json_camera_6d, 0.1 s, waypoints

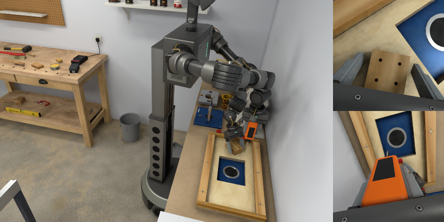R 416 98 1212, -1 81 59, -97 -16 19, 42. L 422 227 1481, 21 97 14, -88 25 -40, 86. Base. Camera 1064, 2 -82 -56
{"right": {"position": [0.416, 0.098, 1.212], "rotation": [-0.249, 0.571, -0.782, -0.968, -0.157, 0.195], "gripper": 0.042}, "left": {"position": [0.422, 0.227, 1.481], "rotation": [0.421, 0.037, -0.906, -0.883, 0.247, -0.400], "gripper": 0.086}, "base": [0.000, 0.000, 0.000]}

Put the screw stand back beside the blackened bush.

{"right": {"position": [0.416, 0.098, 1.211], "rotation": [-0.249, 0.564, -0.787, -0.968, -0.163, 0.189], "gripper": 0.032}, "left": {"position": [0.422, 0.228, 1.482], "rotation": [0.416, 0.027, -0.909, -0.884, 0.246, -0.398], "gripper": 0.086}, "base": [0.001, 0.000, 0.001]}
